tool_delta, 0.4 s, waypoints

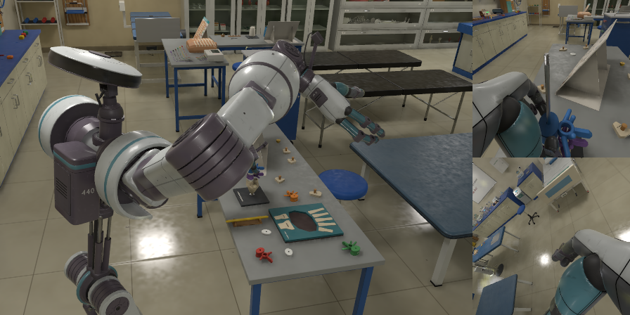R 344 393 1016, 88 35 31, 15 43 -89, 119, tips 21 -14 152, 30 130 154, 6 130 155. L 106 1047 1873, 39 86 32, 62 1 -78, 21, tips 23 -29 133, 25 -86 135, 9 -56 78. Base. Camera 1210, 2 46 89, 100 -3 0

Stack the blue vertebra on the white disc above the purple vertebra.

R500500500 L500500499500500500497t500500500i500501500m500500500 B500500500
